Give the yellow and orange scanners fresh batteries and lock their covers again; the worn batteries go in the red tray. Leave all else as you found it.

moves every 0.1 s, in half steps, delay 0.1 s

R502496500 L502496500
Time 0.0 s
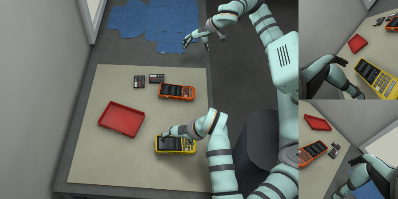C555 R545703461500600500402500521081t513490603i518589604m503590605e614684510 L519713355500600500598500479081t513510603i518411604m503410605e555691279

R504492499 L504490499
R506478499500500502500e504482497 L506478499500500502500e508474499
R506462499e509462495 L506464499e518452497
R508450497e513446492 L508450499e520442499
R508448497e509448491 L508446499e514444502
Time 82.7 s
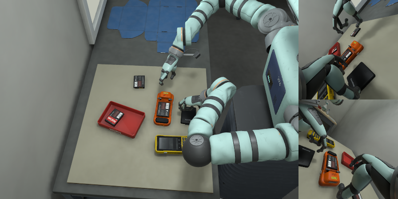C555 R512721429489596474438472427037t513506594i513573595m505537562e577676513 L536733399499600500599501484043t513499599i513423600m505463562e530675327

R504494528496466510500
R506494528494464508500
R506494526494464508500
R506494526494464508500e502526496
R506496526494464508500
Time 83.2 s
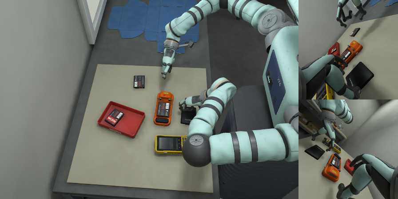C555 R513720437491593465467464413037t513506594i513573595m505537562e581679515 L536733399499600500599501484043t513499599i513423600m505463562e530676328

R504496522494468508500
R504496512498480506500 L502498498
hold
R502496498
R502496498
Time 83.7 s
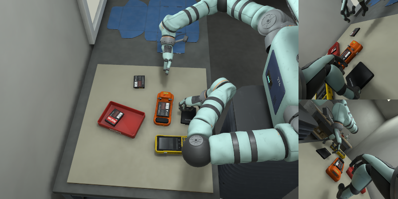C555 R513719442493592461487460409037t513506594i513573595m505537562e581683514 L536733399499600500599501484043t513499599i513423600m505463562e530676328

hold
hold
L500498498
R502496496
hold
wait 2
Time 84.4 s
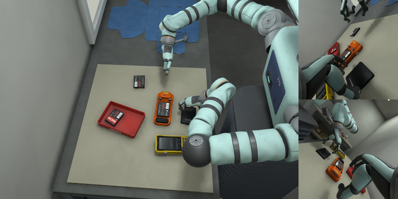C555 R513719441493592461486460409037t513506594i513573595m505537562e581683514 L536733399499600500599501484043t513499599i513423600m505463562e530676328

Rt503502501i500502501m500500501
Rt521513503i501515502m500499513
Rt540532497i503528499m498524538
Rt542550484i507539489m498568536
Rt523559471i507529488m499585511
Rt496553469i507516490m501564488
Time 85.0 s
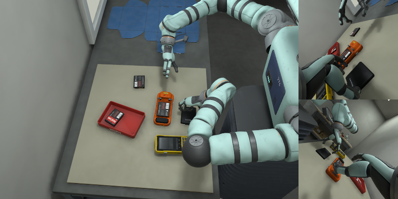C555 R513719441493592461486460409039t559543589i517609591m503579606e581683514 L536733399499600500599501484043t513499599i513423600m505463562e530676328

Rt486534479i504507493
Rt487515491i501501499m500507494
Rt494497503i495482514m499485509
Rt494482511i492455525m499444513
Rt486470511i494431518m501420486
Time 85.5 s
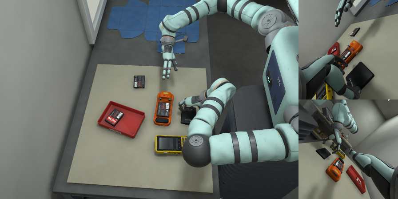C555 R513719441493592461486460409016t548583566i519608593m503613598e581683514 L536733399499600500599501484043t513499599i513423600m505463562e530676328

Rt476463502i498440506m502435464
Rt476469495i500465498m502470464
Rt485481495
Rt491490498i500497499m501498494
Rt496498498m500500495
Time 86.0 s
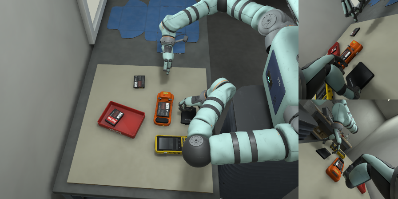C555 R513719441493592461486460409000t522540570i514543605m505537566e581683514 L536733399499600500599501484043t513499599i513423600m505463562e530676328

Rt498498499i500498499 L498508500
Rt499499499i500499500 L494528502498498500500
Rt499499498 L494536502
L498528500
L502518498502498500500
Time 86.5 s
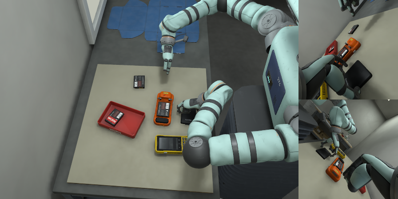C555 R513719441493592461486460409000t518537568i514540605m505537562e581683514 L534739400499600499599501484043t513499599i513423600m505463562e531680328

L502510498
L502506498500500500500
L502504498t500499500
hold
Lt500497498i499503497
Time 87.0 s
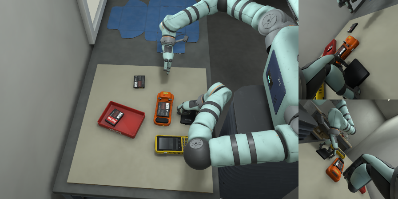C555 R514719441493592461486460409000t518537567i514540605m505537562e581683514 L534742400499600499599500485043t512499599i513423600m505463562e531682328

Lt501492492i500509491
Lt501487492i500512492
Lt500496501i501502502
Lt500498505i501504505m500500498
Lt499497504i501506503m500500497
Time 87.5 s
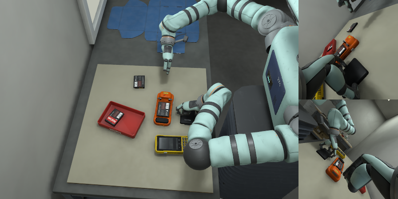C555 R513719441493592461486460409000t518537567i514540605m505537562e581683514 L534742400499600499599501485036t514493595i512427595m505463562e531683328

Lt500495498i501506497
L502504498i501507496m500500497
L502502498
L504496498t499493499m500500498
L504492498
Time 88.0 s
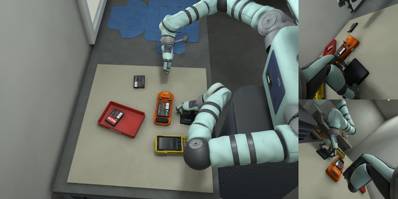C555 R513719441493592461486460409000t518537567i514540605m505537562e581683514 L534742400499600499599501485036t514494595i513427594m505463558e531682328

L502488498t500491499i501509499m500500499
L502486498
L502482498
L502478498t501489499i501511499m500500498
L502474498
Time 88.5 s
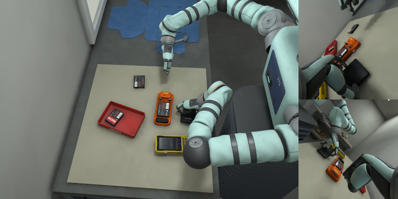C555 R513719441493592461486460409000t518537567i514540605m505537562e581683514 L534739400499600499599501485036t513494594i513428594m505463557e531681328

L502474498t500487499i501513498
L502482498
Lt500486498i501514497m500499498
hold
hold
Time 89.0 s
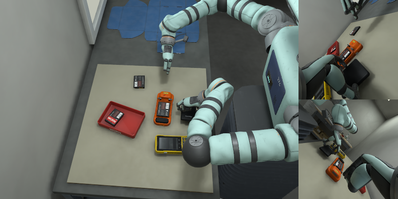C555 R513719441493592461486460409000t518537567i514540605m505537562e581683514 L534735399499600499599501485036t513494595i513428595m505463554e530677328

L478478504508500498500
L450462510514500494500
L428472512520500492500
L418490514524500492500
L424496512522500494500
